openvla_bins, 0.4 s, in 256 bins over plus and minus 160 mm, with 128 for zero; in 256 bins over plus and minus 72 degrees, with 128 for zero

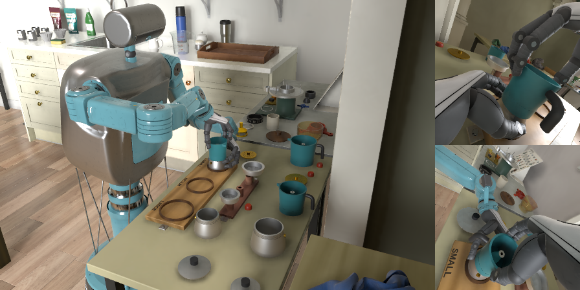R -1 -10 1442, 2 90 43, 81 -27 52, 62, tips 13 9 124, 25 86 125, 7 87 125. L 5 59 1481, -61 61 -51, -76 -27 59, 56, tips 16 -10 125, 25 -79 125, 6 -84 125. Base. Camera 740, -2 -90 -44

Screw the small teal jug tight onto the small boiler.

127 128 129 130 196 161 122 130 128 128 128 128 128 128 128 128 128 128 128 128 128 128 109 128 128 128 128 128 128 128 128 128 128 128 128
